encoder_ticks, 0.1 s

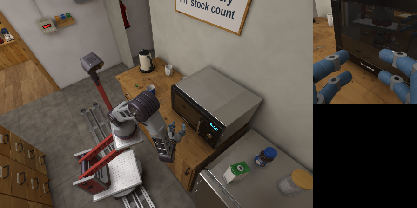R joints 61 39 130 67 82 -86, 599 -165 1060, 63 75 -21, 78 -62 10, 42, tips 18 -30 146, 18 28 146, -18 28 146, -18 -28 146. Torso joints 487. Base. Camera 338 -694 1978, 15 64 -75, 94 -33 -9
2736,2486,3532,2815,2982,1073,42,18,-30,146,18,28,146,-18,28,146,-18,-28,146,487,0,0,2048

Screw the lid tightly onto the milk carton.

2667,2457,3542,2726,2963,1070,40,18,-29,146,18,29,147,-18,28,147,-18,-28,147,487,0,0,2048
